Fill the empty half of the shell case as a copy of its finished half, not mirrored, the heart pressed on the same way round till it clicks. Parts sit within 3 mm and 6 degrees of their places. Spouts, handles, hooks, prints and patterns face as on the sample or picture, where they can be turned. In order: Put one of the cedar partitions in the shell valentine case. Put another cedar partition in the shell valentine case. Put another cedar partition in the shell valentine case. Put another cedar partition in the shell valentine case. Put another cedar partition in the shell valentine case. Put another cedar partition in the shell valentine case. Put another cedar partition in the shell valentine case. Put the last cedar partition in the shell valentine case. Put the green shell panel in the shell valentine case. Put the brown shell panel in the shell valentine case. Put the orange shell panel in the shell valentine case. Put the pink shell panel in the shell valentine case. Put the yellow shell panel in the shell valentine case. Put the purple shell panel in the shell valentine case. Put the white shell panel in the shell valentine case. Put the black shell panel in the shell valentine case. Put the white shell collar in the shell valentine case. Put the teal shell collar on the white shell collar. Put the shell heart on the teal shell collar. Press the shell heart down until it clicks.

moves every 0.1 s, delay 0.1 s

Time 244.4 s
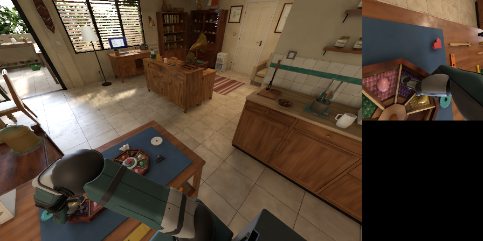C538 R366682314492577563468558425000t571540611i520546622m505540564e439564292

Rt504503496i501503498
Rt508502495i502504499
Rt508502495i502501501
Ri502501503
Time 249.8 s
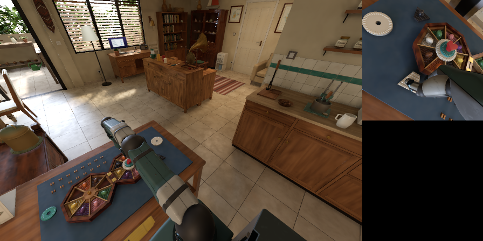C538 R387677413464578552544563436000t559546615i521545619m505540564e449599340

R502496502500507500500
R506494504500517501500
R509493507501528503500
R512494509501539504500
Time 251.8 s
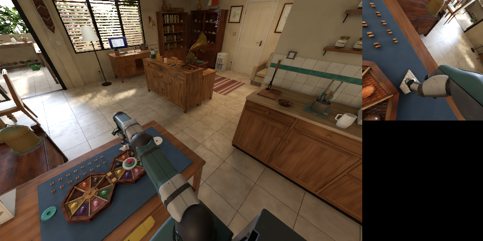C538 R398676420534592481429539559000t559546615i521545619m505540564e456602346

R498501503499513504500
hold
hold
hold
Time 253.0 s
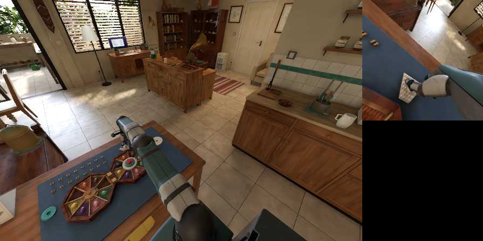C538 R397686421523593472442536573000t559546615i521545619m505540564e456606347

R499507500
R499505499
R499502498
R499501498
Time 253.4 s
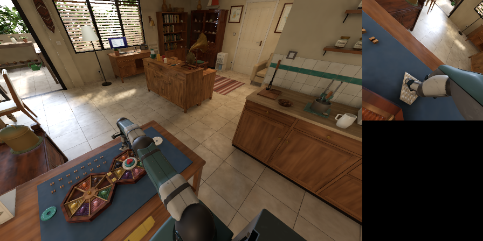C538 R397688420523593472442536573000t559546615i521545619m505540564e456608347

Ri499501501
hold
R500500500
Ri500503502
Rt500497500i500502501
Ri500503501
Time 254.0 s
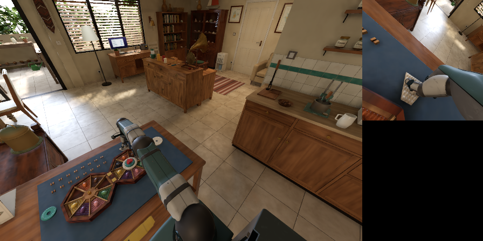C538 R396688420523593472442536573000t559546615i520544619m505540564e456608347

Rt500498500
Rt500501500i501504502
hold
Ri501503502
hold
Rt494503501i500502501
hold
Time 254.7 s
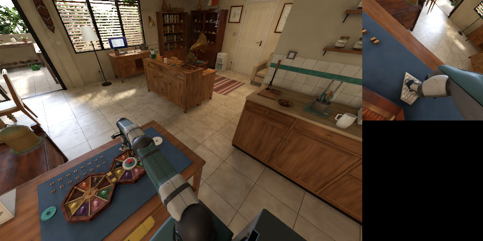C538 R396688420523593472442536573000t559545615i521545620m505540564e456608347

Rt494502501
Rt494502501
hold
Rt494502501i500501501
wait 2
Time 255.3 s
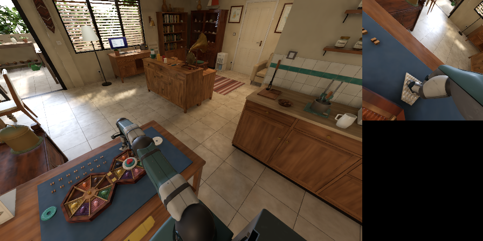C538 R396688420523593472442536573000t552547616i520545620m505540564e456608347

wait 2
R501500501
R501499501
R501496501
R501493500
R500488500
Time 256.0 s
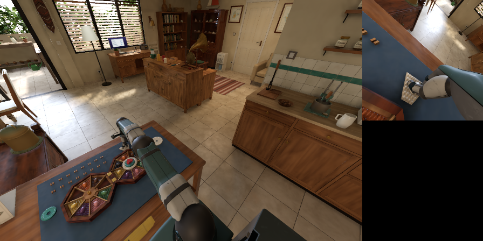C538 R396687420523593472442536573000t551548616i520546621m505540564e456607347

R500485500
R500485500
R500487500
hold
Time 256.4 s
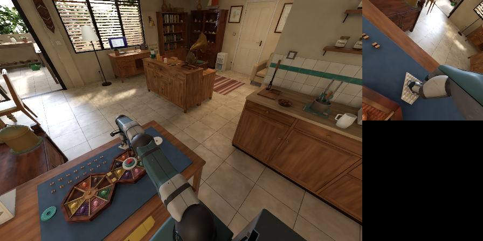C538 R396682420523593472442536573000t551548616i520547621m505540564e456603346

R500497500
R500500500
hold
hold
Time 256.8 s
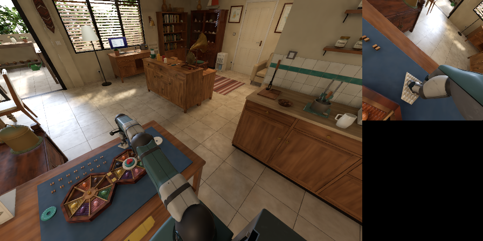C538 R396680420523593472442536573000t551548616i520547621m505540564e456602346

R500496500
R500491500
R500479498499501500500
R499471494498503500500
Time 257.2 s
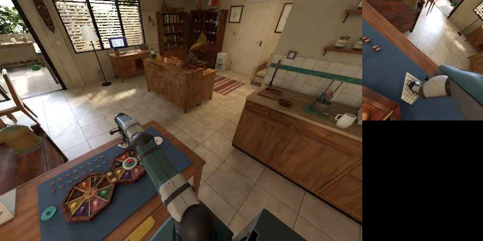C538 R396678420523593472442536573000t551548616i520547621m505540564e456602346

R497469482496510501500
R496474468493518501500
R494482452489527500500
R491491440487534499500
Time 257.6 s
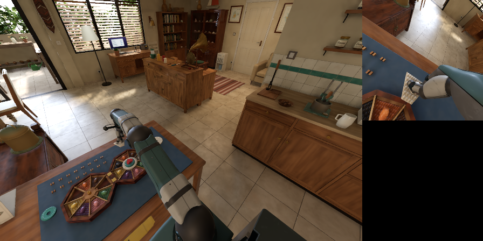C538 R395667411516591462456541580000t551548616i520547621m505540564e457589343

R491496435487537498500
R491497435488538496500
R492498436489538494500
R492499437490538492500
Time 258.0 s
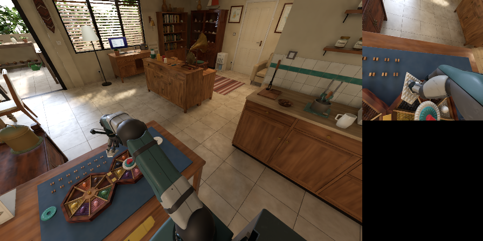C538 R391665387496584445495554584000t551548616i520547621m505540564e456573332

R493500438492537491500
R494501439494537490500
R495502440496535488500
R496503445498532488500
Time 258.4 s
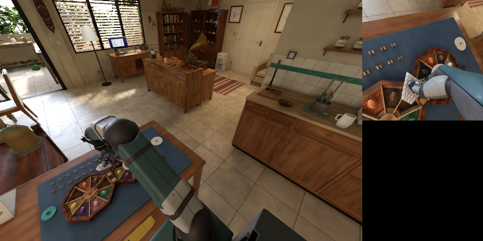C538 R387665358473579445548560563000t551548616i520547621m505540564e453564321

R498505456499525490500
R499506470500517492500
R500513485500508496500
R500519495500503498500
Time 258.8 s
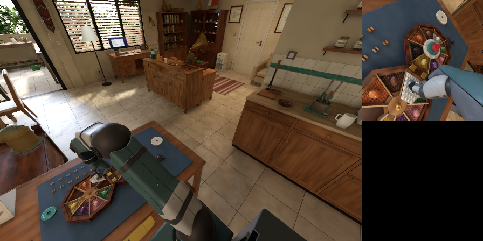C538 R385667342467583455573553543000t551548616i520547621m505540564e450561313

R500517500
R500511501
hold
hold
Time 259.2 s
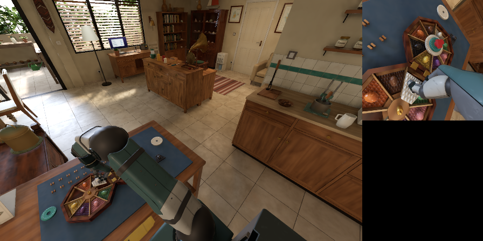C538 R385673341467583455574552543000t551548616i520547621m505540564e448564313

R500500500
hold
R501501501
R505506503499498500500
R510512505499496501500
R510513504499496501500
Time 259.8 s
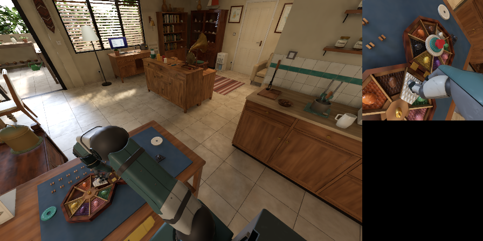C538 R387675342468583454573553544000t551548616i520547621m505540564e447565314

R507510502499497501500
R503506500
R500504499500499500500
R499503499500499500500
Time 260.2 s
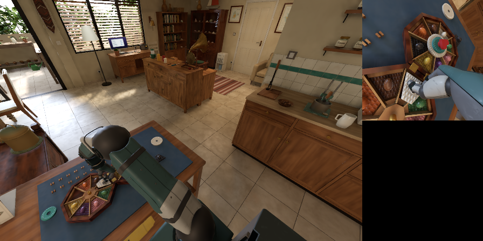C538 R389678343469582452571554546000t551548616i520547621m505540564e448566315

R498503498
R499505499
R500507499
R500509500
